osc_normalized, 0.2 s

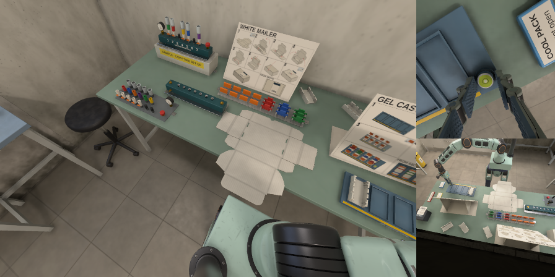R 350 -593 43, -1 0 -100, -26 -97 0, 36. Base. Camera -21 167 701, 45 25 -86, 48 -88 0

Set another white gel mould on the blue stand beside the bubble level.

[0.002, 0.003, 0.088, 0.000, 0.000, 0.000, 0.40, 0.000, 0.000, 0.000]
